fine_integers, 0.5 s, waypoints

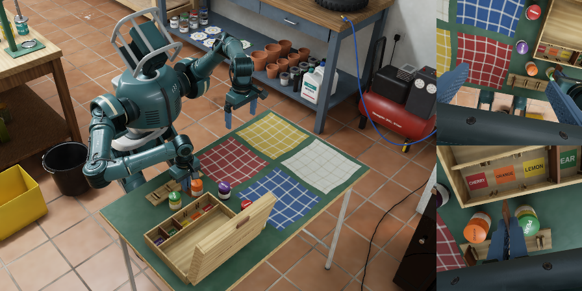R 431 -143 130, -1 2 -100, 1 -100 -2, 4. L 499 68 381, 0 0 -100, 0 -100 0, 110. Base. Camera 1367 -840 1333, -56 51 -65, 68 73 0
43104,-14347,12985,-31260,-107,196,398,49859,6792,38117,31413,-5,4,11000,0,0,0

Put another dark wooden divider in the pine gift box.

48519,-17483,10981,-31266,-95,61,0,49861,6806,38107,31413,-2,-3,11000,-19,-5,0
